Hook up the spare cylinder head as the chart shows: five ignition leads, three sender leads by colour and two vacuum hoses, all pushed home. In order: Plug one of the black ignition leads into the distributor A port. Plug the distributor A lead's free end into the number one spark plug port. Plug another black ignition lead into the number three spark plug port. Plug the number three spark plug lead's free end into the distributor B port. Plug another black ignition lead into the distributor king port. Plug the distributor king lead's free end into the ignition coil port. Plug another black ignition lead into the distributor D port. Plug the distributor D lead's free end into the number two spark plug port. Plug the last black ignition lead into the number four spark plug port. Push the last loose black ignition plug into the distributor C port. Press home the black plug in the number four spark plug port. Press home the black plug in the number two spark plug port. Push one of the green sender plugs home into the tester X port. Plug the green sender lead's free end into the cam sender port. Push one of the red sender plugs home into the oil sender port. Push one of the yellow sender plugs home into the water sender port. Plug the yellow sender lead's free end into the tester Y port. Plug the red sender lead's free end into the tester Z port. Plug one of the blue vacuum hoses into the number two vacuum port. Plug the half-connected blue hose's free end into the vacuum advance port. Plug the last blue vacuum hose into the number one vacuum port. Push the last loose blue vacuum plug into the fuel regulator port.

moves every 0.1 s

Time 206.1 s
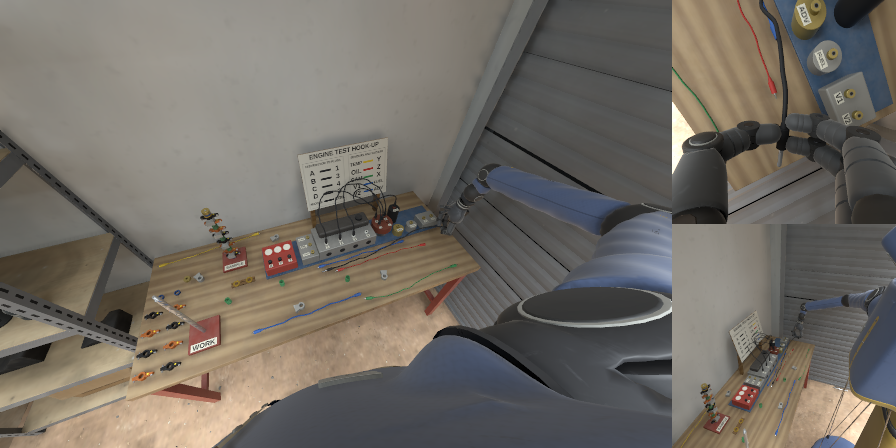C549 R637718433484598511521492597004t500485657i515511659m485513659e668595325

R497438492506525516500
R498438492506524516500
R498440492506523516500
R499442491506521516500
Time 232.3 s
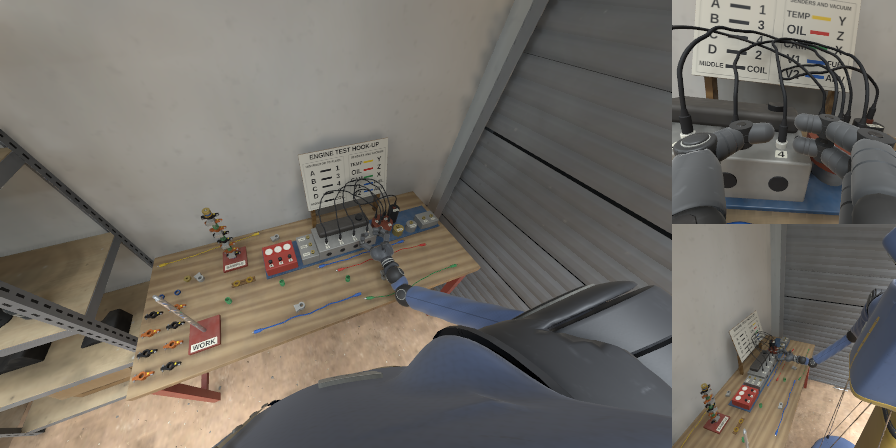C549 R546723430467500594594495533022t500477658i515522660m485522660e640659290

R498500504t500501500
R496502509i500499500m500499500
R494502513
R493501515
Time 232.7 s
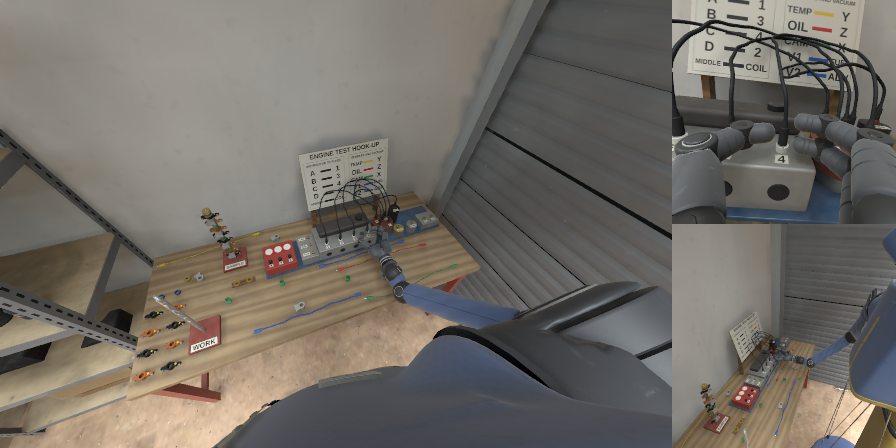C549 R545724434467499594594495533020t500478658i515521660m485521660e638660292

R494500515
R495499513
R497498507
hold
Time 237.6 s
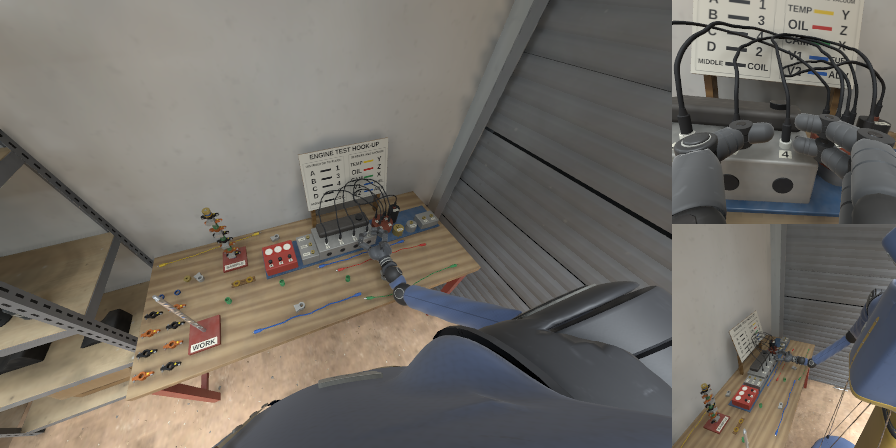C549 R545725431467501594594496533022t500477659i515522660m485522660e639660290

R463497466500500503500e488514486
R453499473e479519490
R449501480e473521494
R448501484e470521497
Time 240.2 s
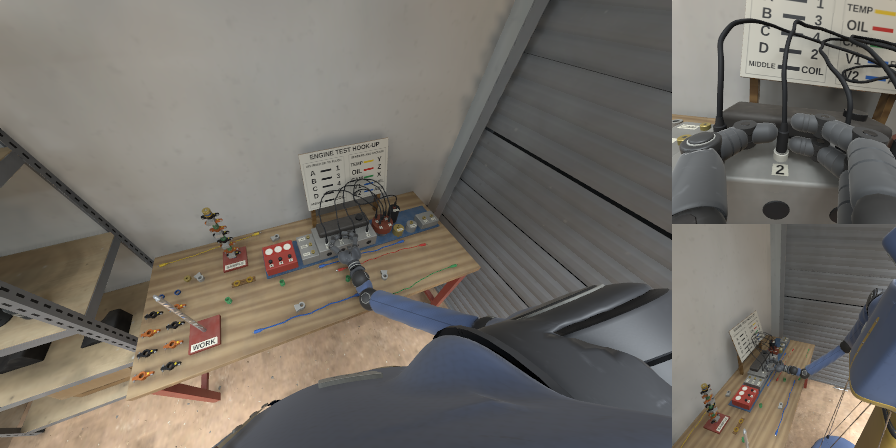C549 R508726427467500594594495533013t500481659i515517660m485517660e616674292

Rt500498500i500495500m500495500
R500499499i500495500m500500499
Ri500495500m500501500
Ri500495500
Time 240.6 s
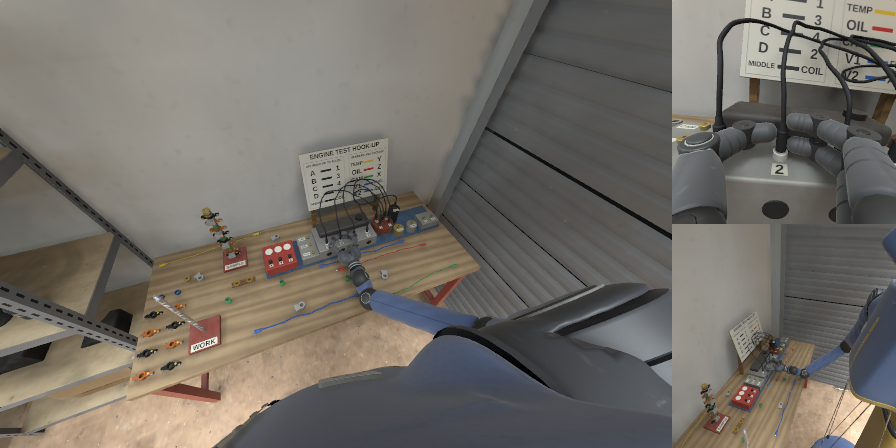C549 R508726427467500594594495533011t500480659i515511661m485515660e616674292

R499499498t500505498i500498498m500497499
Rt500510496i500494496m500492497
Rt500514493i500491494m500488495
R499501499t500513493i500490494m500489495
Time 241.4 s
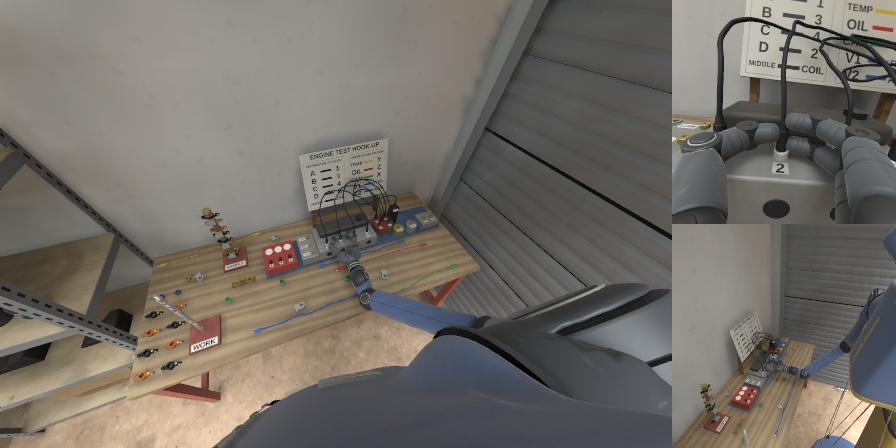C549 R508727428467499594594495533005t500484658i515511660m485513659e615674293

hold
R500505499m500486493
R500503498
hold
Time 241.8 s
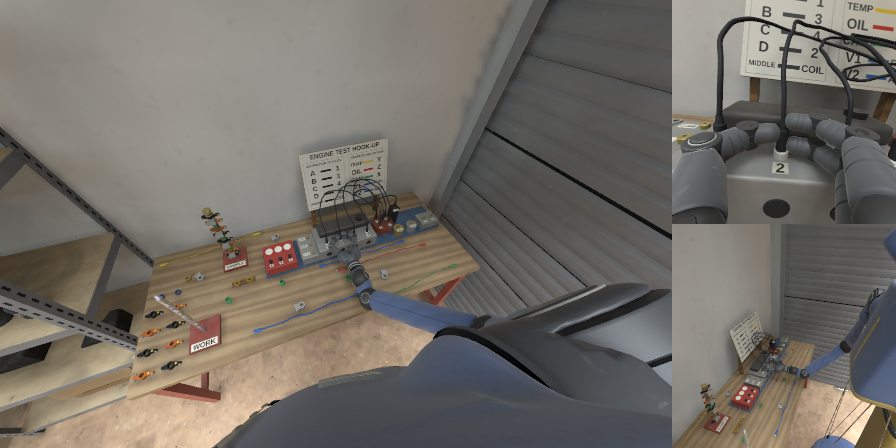C549 R508727428467500594594495533005t500484658i515511660m485513659e616674294

hold
Ri500487493
R499503498t500510494i500492495m500492496
Rt500500499i500503499m500501499
Rt500494501i500510500m500508500
Rt500492502i500511500m500509501
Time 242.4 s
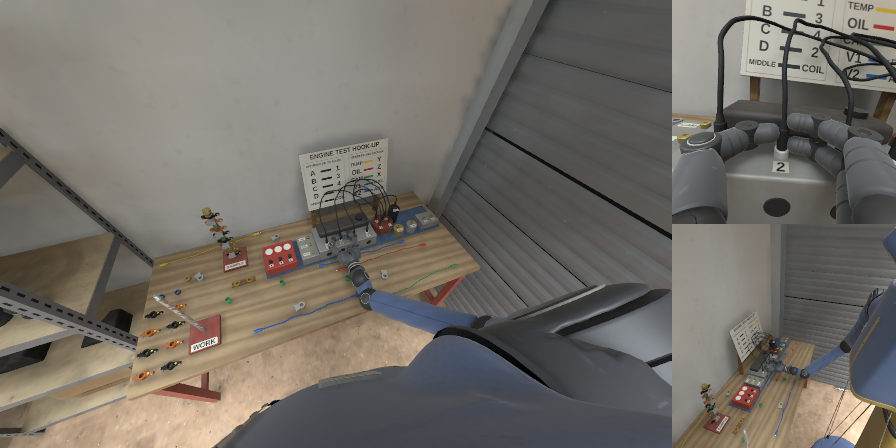C549 R508727427467500594594495533009t500483658i515514660m485515660e616674293

R500499499t500492502i500510501m500508501
R500497499t500497500i500504500
Rm500501500
hold
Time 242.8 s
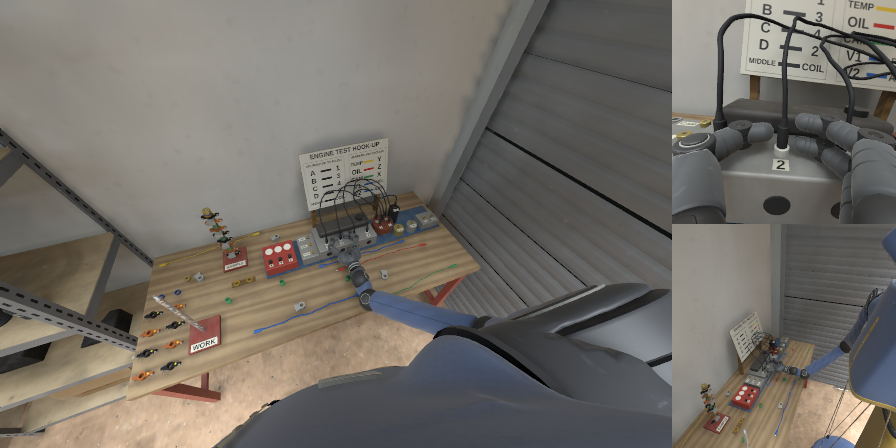C549 R508727427467500594594495533024t500476659i515522660m485523660e616674292

hold
R499498499
hold
R500497498
R500497498
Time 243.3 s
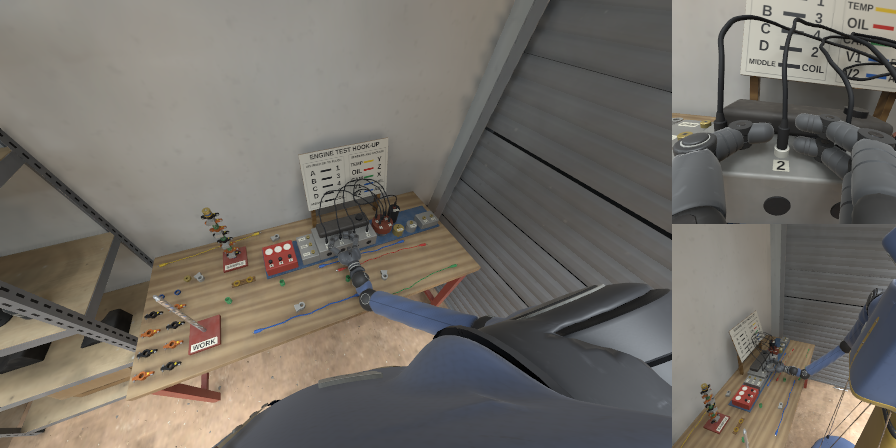C549 R508727426467500594594495533023t500477658i515522660m485522660e616674292

hold
R499498499
R500497497
R503495490
R506493481
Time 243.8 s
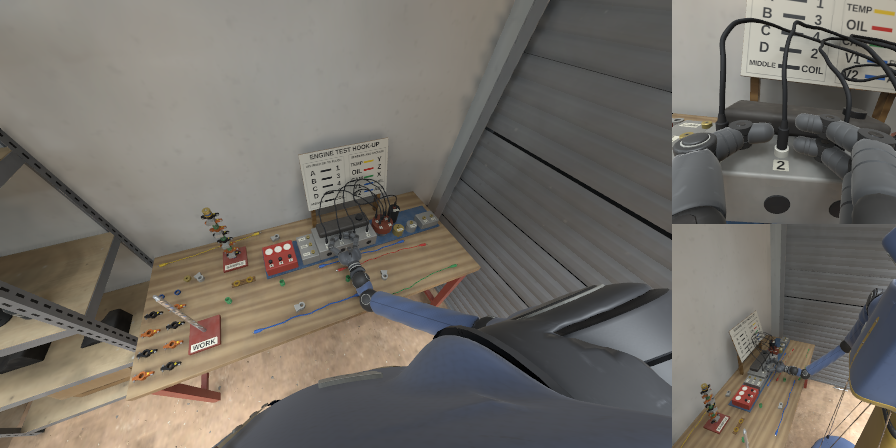C549 R509726425467500594594495533023t500477658i515522660m485522660e617674291

R509486472
R511478466e526490485
R513474460500500502500e530487483
R513473459499500503500e530487481
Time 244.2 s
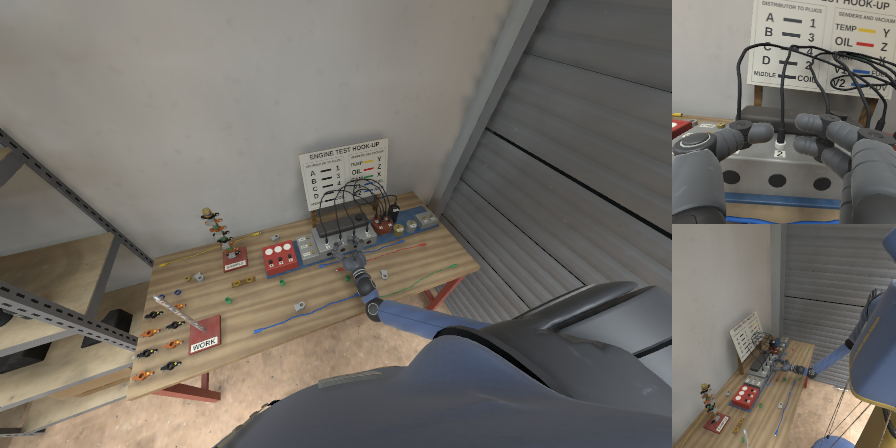C549 R513720414467500594594495533023t500477658i515522660m485522660e628670284

R510478467500500503500e522490483
R506485478500500503500e513494489
R503493489e506497495
hold
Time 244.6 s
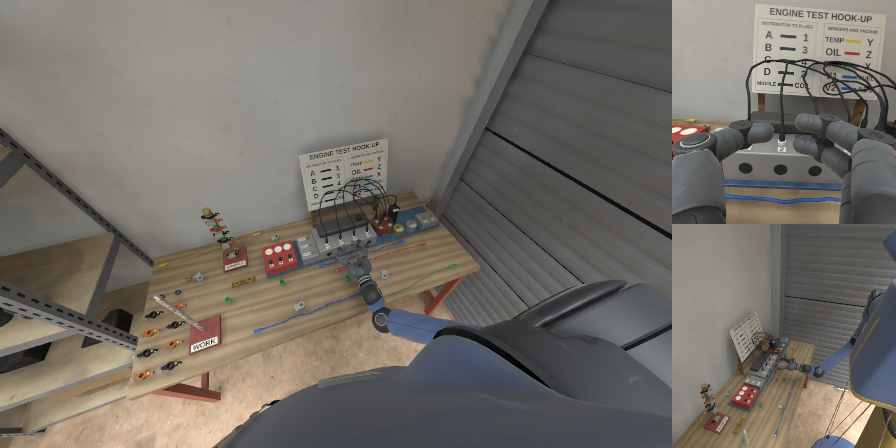C549 R517712402467501594594500533023t500477658i515522660m485522660e634667280

R499499499501500500500
hold
B500501500
B501506500
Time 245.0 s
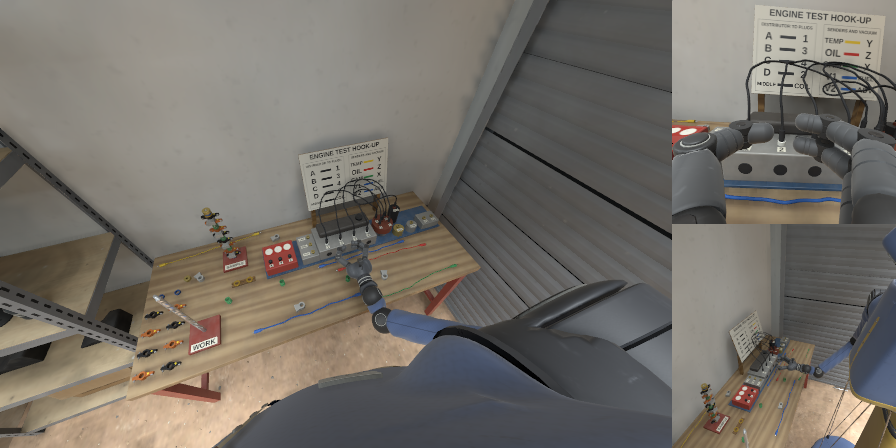C549 R517713402467500594594500533023t500477658i515522660m485522660e634667279

B502514500
B504524500
B506533500
B508542499
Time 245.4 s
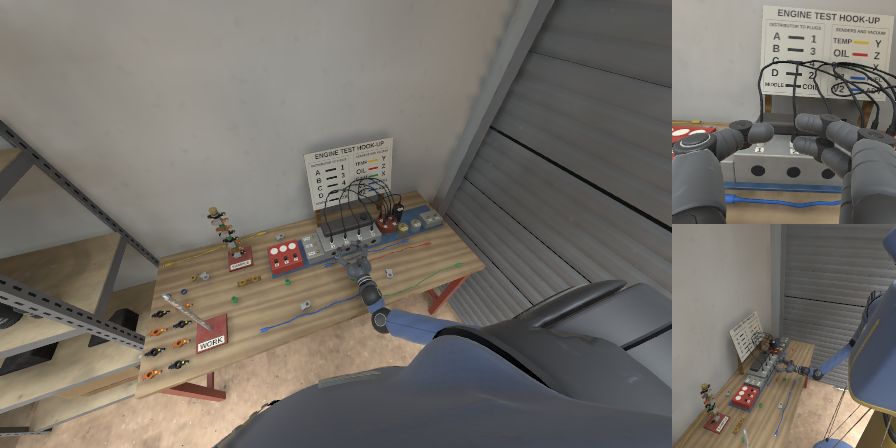C549 R515713402467500594594500533023t500477658i515522660m485522660e632667279

B510551499
B511558500
B512563500
B513566500
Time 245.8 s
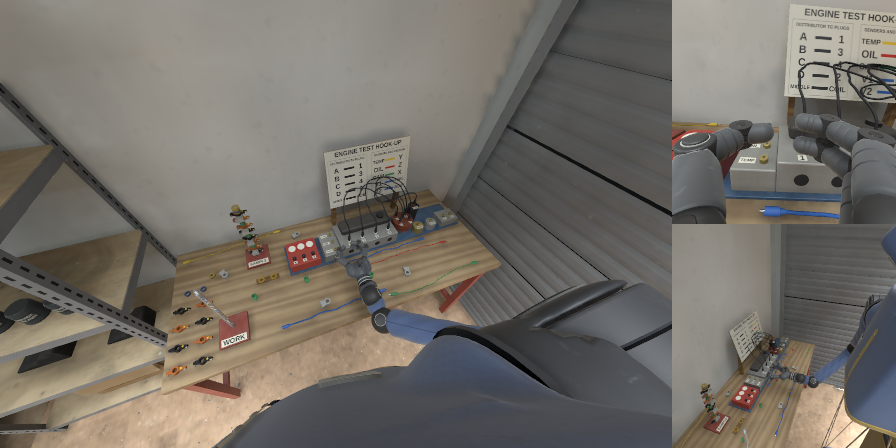C549 R516713402467500594594500533023t500477658i515522660m485522660e630667279

B513569500
B513570500
B513568500
B512565500
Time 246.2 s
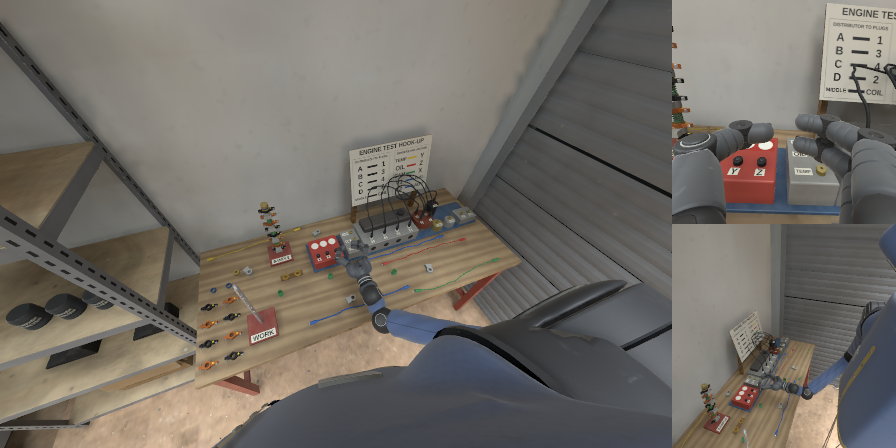C549 R517713402467500594594500533023t500477658i515522660m485522660e631667279

B511562500
B511557500
B510549500
B508541500
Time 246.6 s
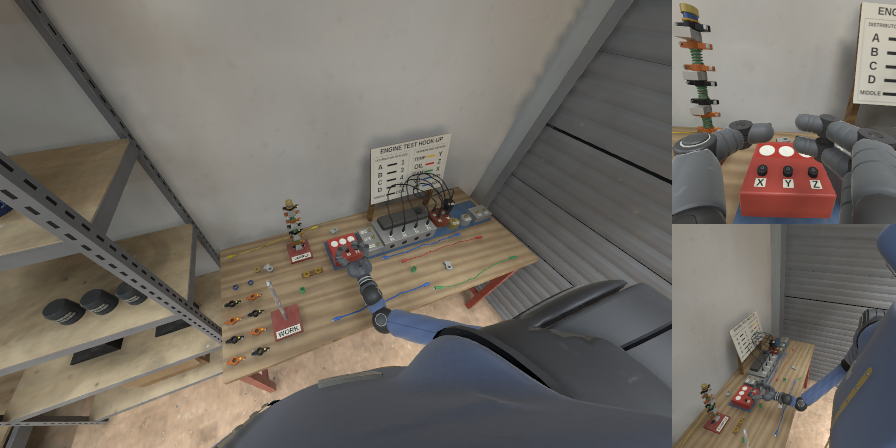C549 R518712402467500594594500533023t500477658i515522660m485522660e636667279

B506531500
B504522500
B502512500
hold
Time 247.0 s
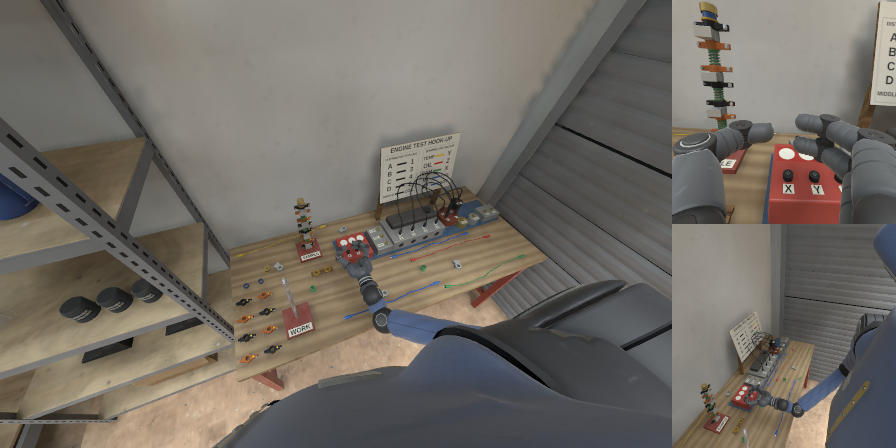C549 R518713402467500594594500533023t500477658i515522660m485522660e636667279

hold
hold
hold
R500499498499501499500
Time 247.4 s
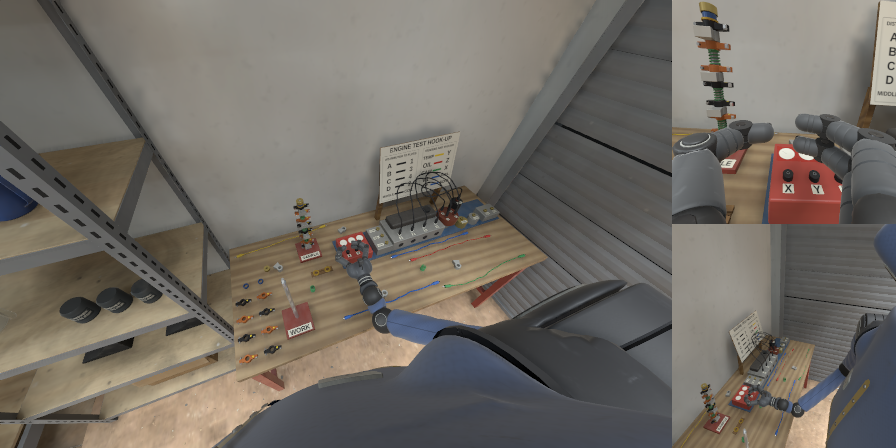C549 R517713402467500594594500533023t500477658i515522660m485522660e634667279

R512501494495506498500
R527504490491511498500
R541507486485517497500
R549508484481521497500e505500477
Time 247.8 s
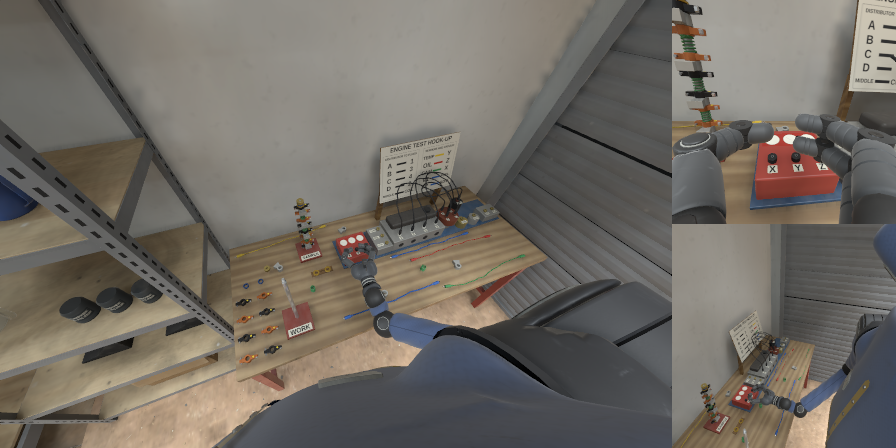C549 R528715399481513597598500519023t500477658i515522660m485522660e637666273

R552508483479523498500e502502479
R553509484478524500500e498505481
R553509484478524501500e494506483
R554508485478524503500e492507486
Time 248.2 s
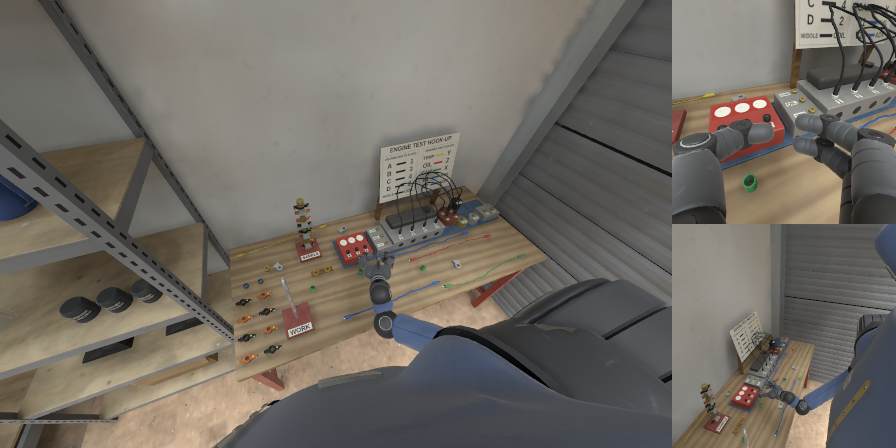C549 R551720392511543590599501487023t500477658i515522660m485522660e637667265

R554509485478524505500e492507490
R554508485478524506500e493506495
R554508485479524508500e496502498
R553508486480523509500
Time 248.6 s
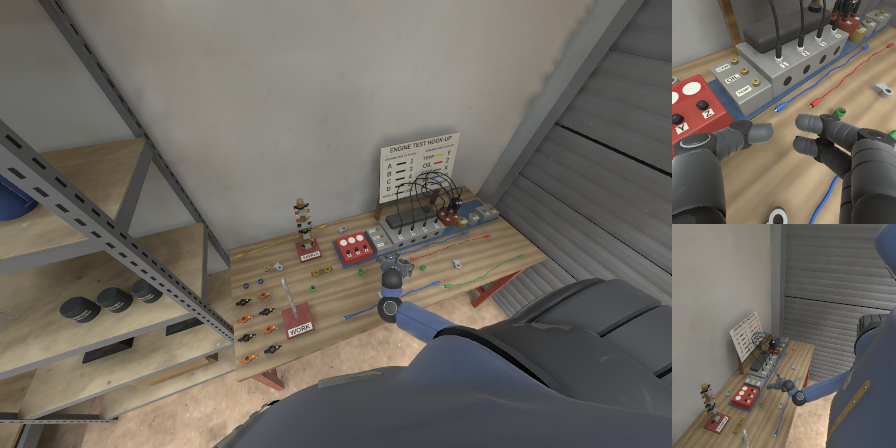C549 R574725386531569566590501456023t500477658i515522660m485522660e636668262

R549507488483521510500e497503486
R544506489485519510500e483513472
R541506489487518510500e464523463
R538505490489516509500e449528464
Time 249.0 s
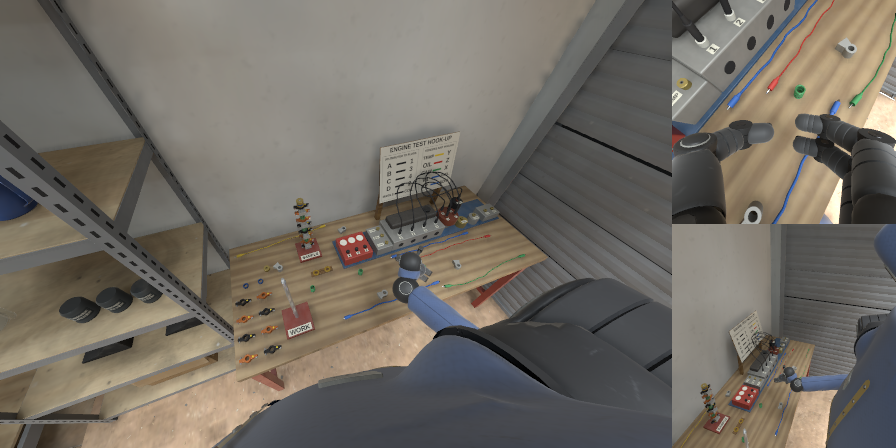C549 R593729381534586539574501433023t500477658i515522660m485522660e629673250

R535505490490515509500e447527475
R536506490491515509500e451524488
R543508489490517512500
R551510488489520515500
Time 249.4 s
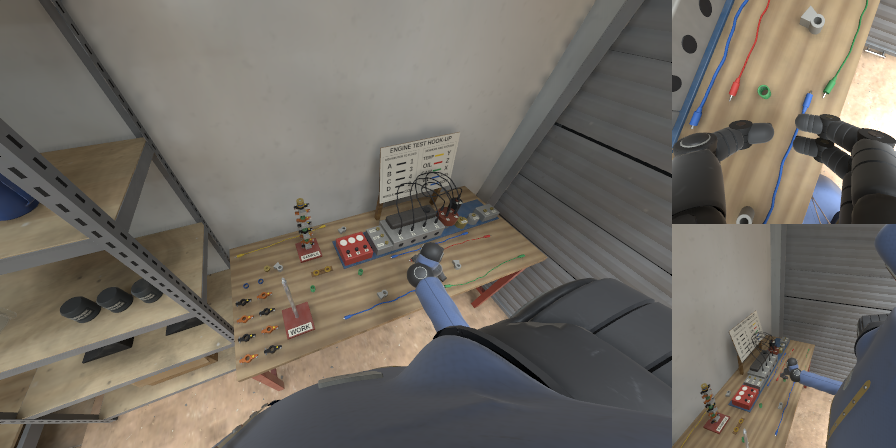C549 R610732376525595519558501418023t500477658i515522660m485522660e607684243

R556512486490522517500
R556514486491522517500
R544512488493517514500
R528507492496511509500
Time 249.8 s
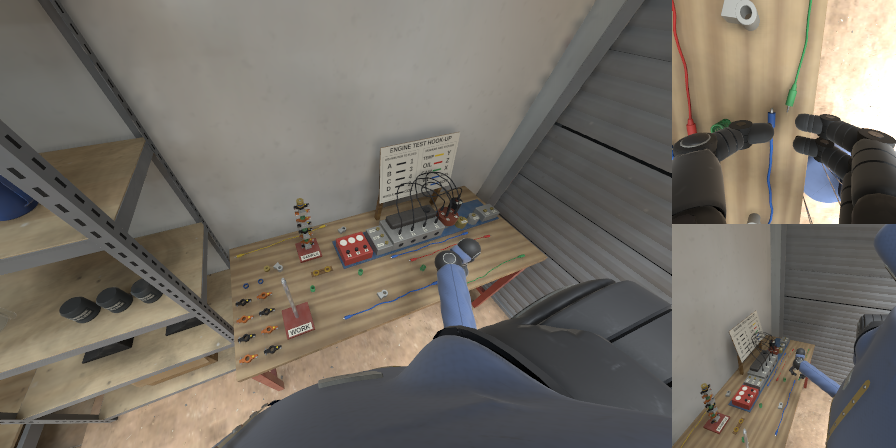C549 R631738370503600502532501405023t500477658i515522660m485522660e592689253

R514503495498506504500
R505499498
hold
hold
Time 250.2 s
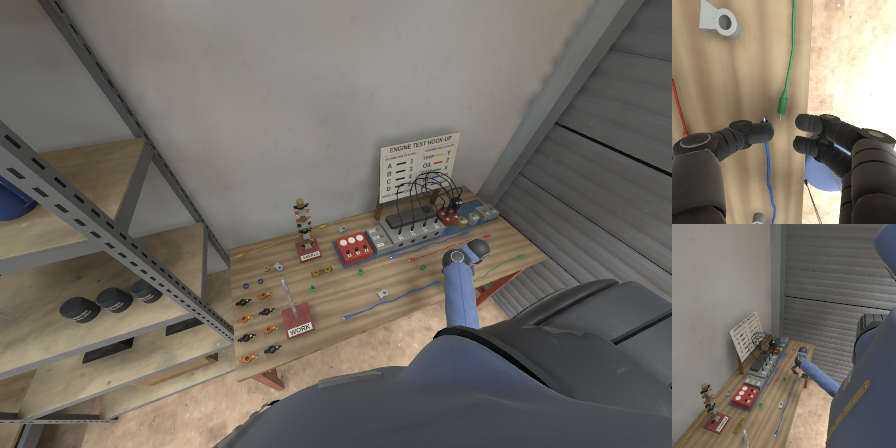C549 R634739369499600500527501404023t500477658i515522660m485522660e591689256

hold
hold
R499498500
R499498500
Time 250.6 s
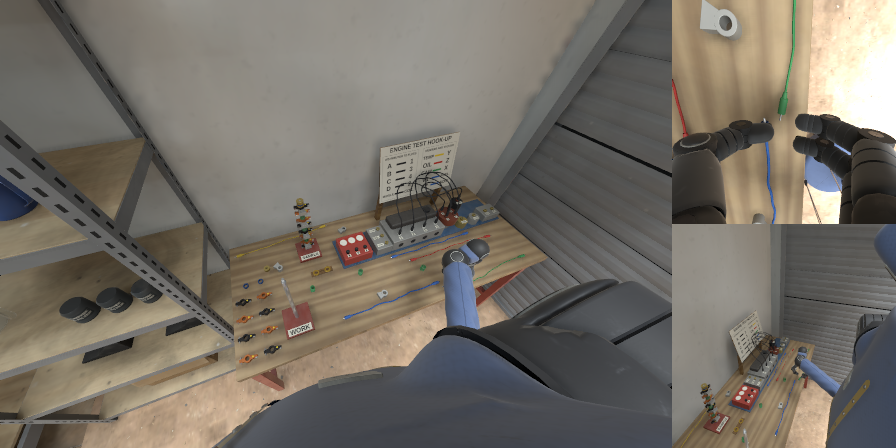C549 R634739369500600500527500404023t500477658i515522660m485522660e592689256

hold
hold
R504508501500503500500
R508518503500506500500
R511525504500507499500
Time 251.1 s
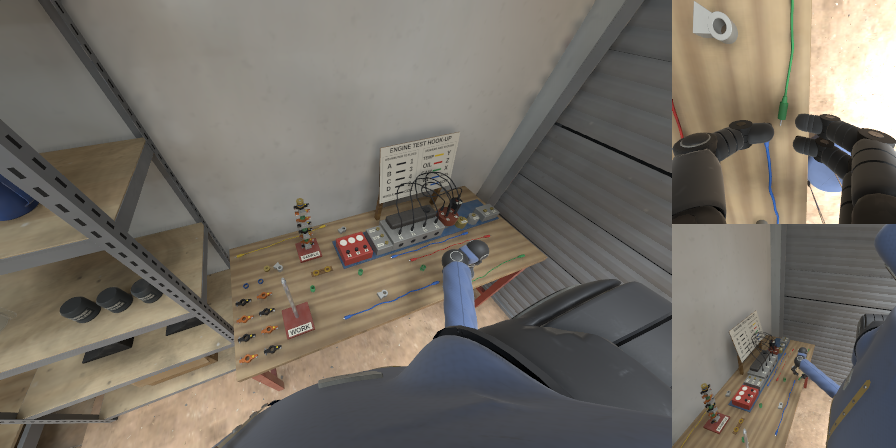C549 R636743370499600500523500403023t500477658i515522660m485522660e589690259

R511527505500507499500
R508525503
R503519501
R500511499
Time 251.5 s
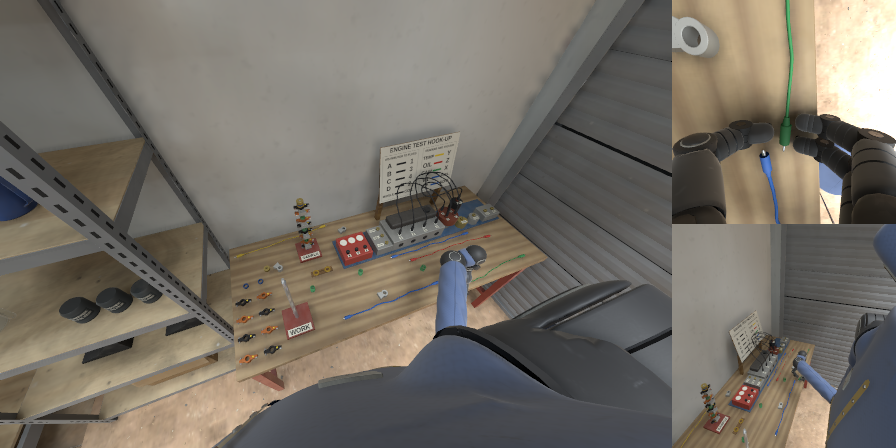C549 R640754371499600500516500401023t500477658i515522660m485522660e580691265

R499506498
hold
hold
Ri500500501
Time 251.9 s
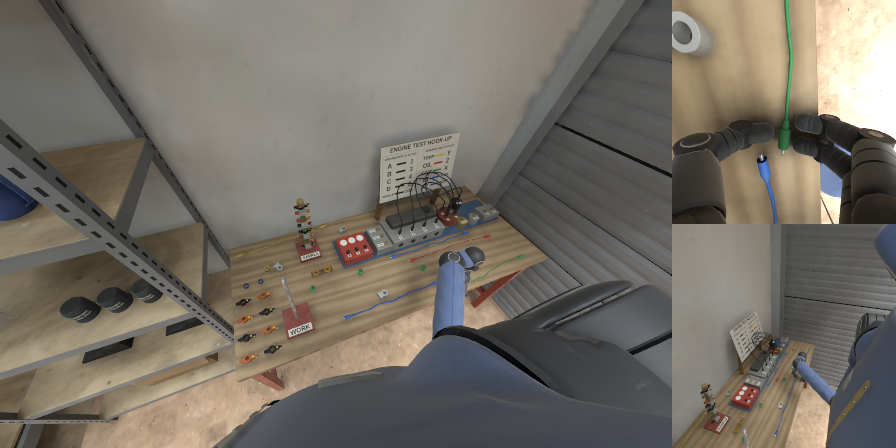C549 R640756371500600500517500401022t500477658i515522659m485522660e579691266

Rm500500501e493501502
Re487502501
Rt500500501e484502500
Re484502500
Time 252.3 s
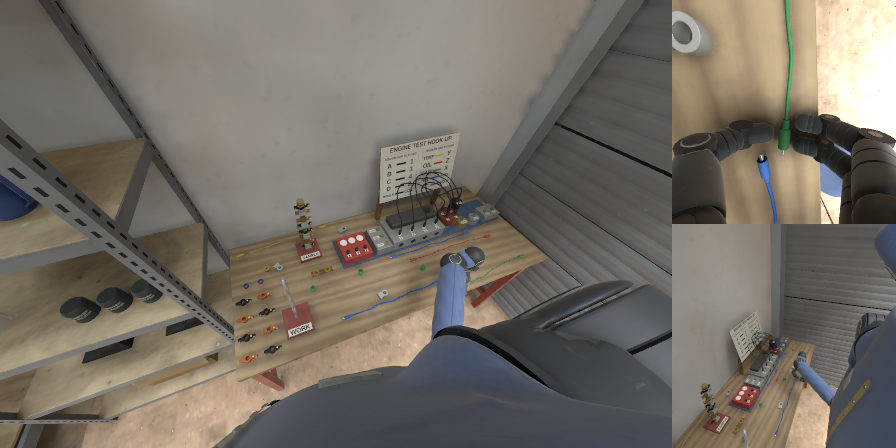C549 R640756371500600500517500401022t500477658i515522660m485522660e576692265

Re485502500
Rt500500501e485502500
Re486502501
R500501499e486502502
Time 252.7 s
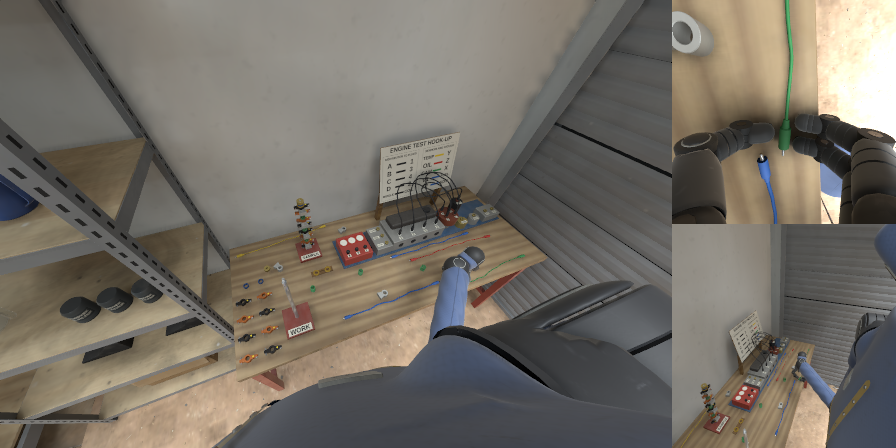C549 R640756372500600500517500401022t500477658i515522660m485522660e572692264

Rt500500501e487501502
Rm500500501
Re490501503
Ri500500501
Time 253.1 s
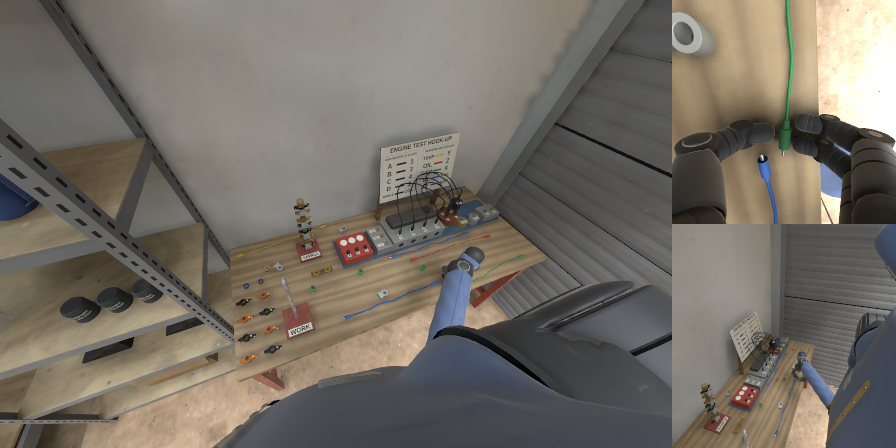C549 R640756372500600500517500401021t500478659i515522660m485522660e568693264

Re490500504
R500501499500501500500t500499501
Re492500506
hold
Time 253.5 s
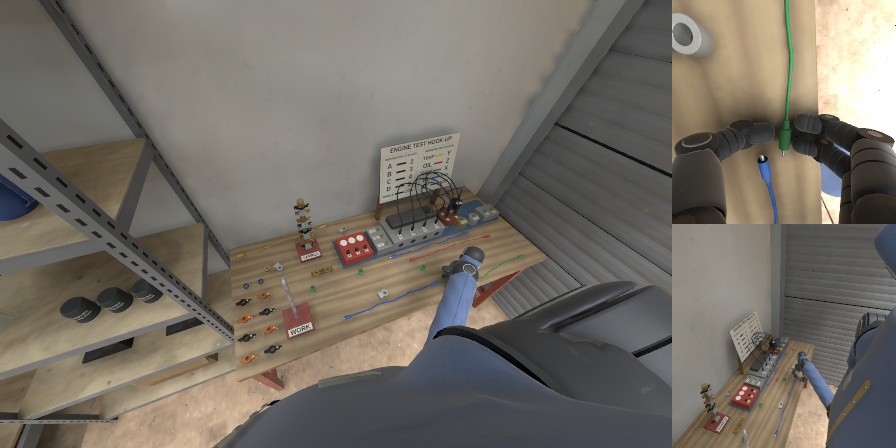C549 R640756372500600499516499401021t500478659i515521660m485521660e565693265

Re493500508
hold
Re496499509
Rt500503501i500496501m500496501
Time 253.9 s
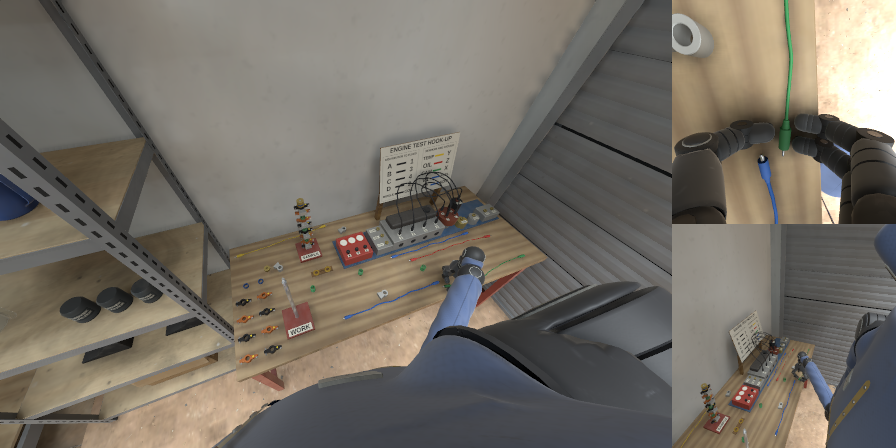C549 R640755372500600500516500401021t500478659i515521660m485521660e563693267

R500500499t500504500i500495500m500495500
R501500499t500505500i500495500
Rt500504500i500495500m500495500
Rt500503500i500495500m500495500
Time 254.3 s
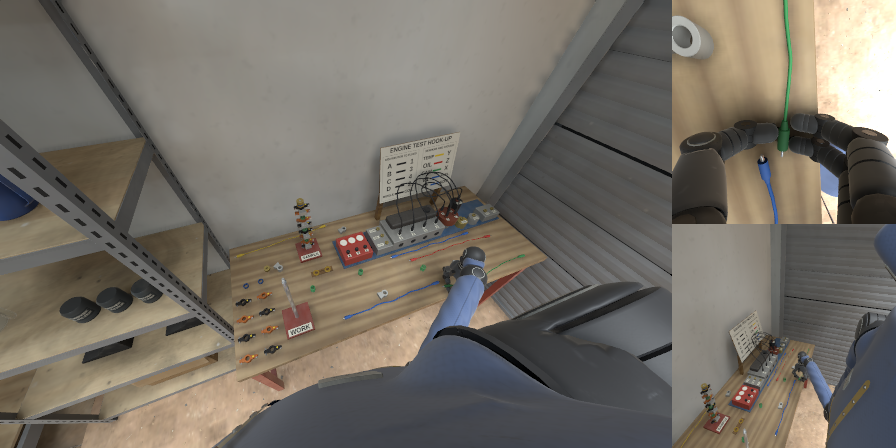C549 R640756371500600500516500401013t500482658i515517660m485517660e563693268

Rt500503500i500495500m500495500
Rt500498500i500495500m500501500
Rt500502499i500498499m500498499
R499500499500499500500t500508495i500494496m500493496
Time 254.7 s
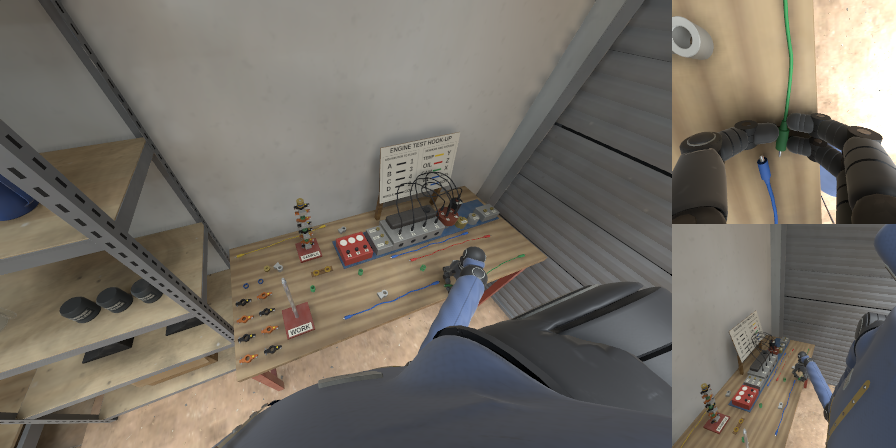C549 R640756371500600500516500401009t500482658i515512660m485515660e563693268

Rt500514492i500491494m500489494
R499498500t500515491i500488493m500487493
R499492500
R498484499t500513493m500487494
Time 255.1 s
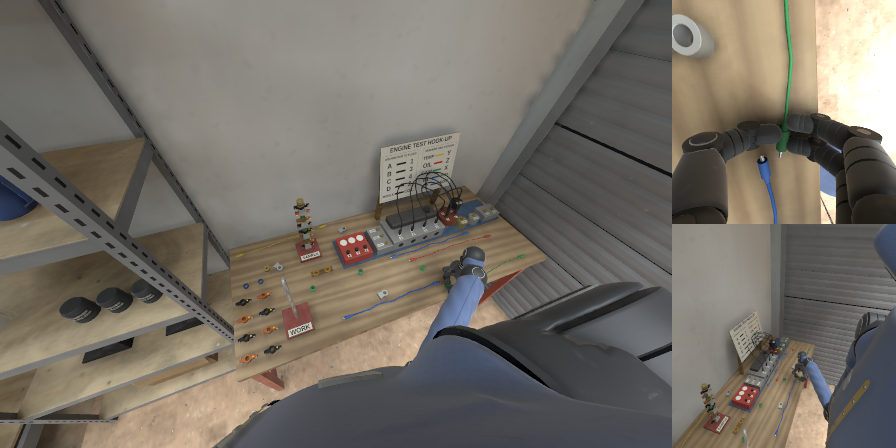C549 R640755371500600500517500401004t500486656i515512659m485513659e562693268

R495470498501500499500e490500506
R490459496503499497500i500488494
R473461490507494493500
R458470484511490489500e478503441
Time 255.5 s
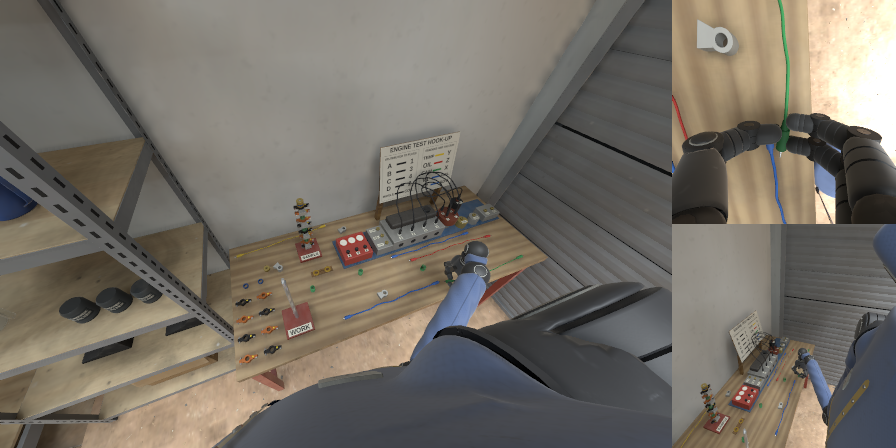C549 R635741370505600505520504402004t500486657i515511659m485513660e555693263

R459480485511490489500e489501438
R470488488509492492500e502498450
R477493492507494494500e512497458
R478493493507494494500e525495455
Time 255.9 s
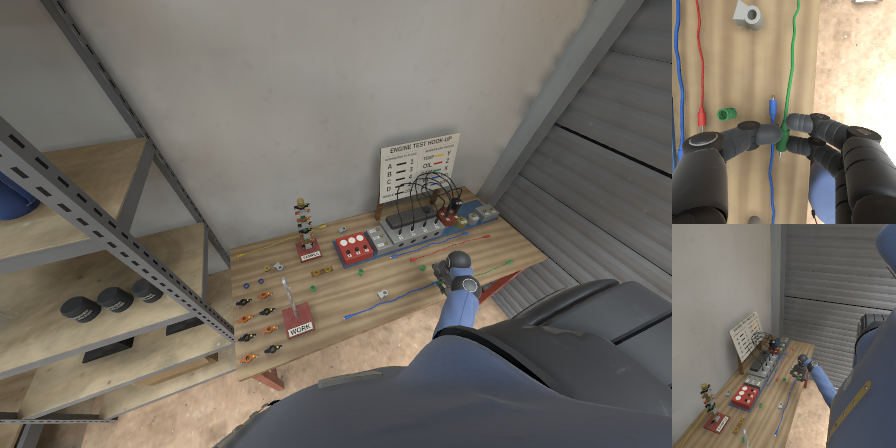C549 R621735366518597519533513406004t500486657i515511659m485513660e558693239

R477492492507494494500
R480493492507494496500
R484494494506495497500
R486495496505496497500
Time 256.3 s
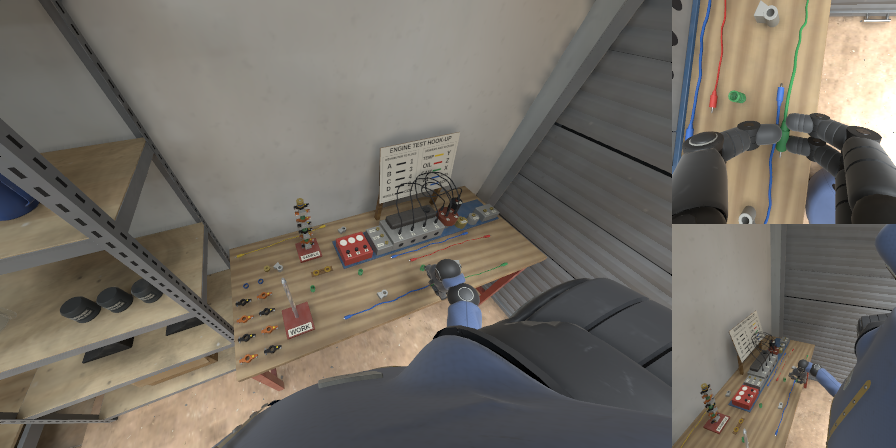C549 R613732364523593529541517410004t500486657i515511659m485513660e579688219

R486496496504497497500
R487496496504497498500
R486495496504496498500
R486495495504496497500
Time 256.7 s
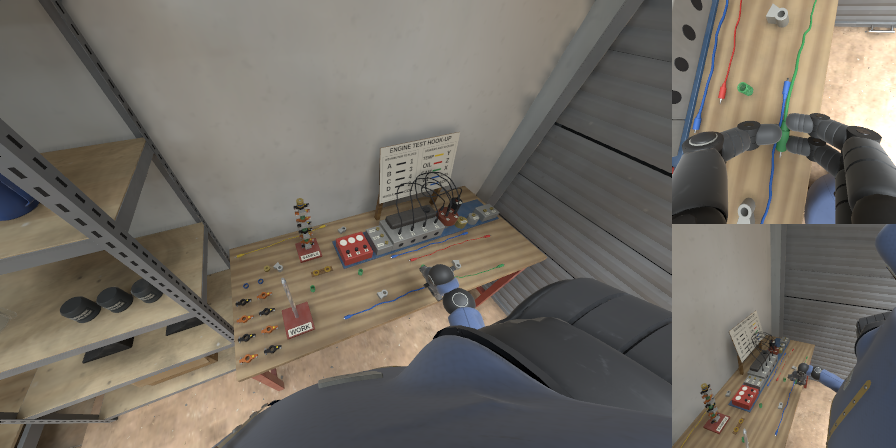C549 R607730362526590534546520413004t500486657i515511659m485513660e602679211

R485495496504497496500
R486496495504497497500
R487496496504496497500
R487496497503497498500
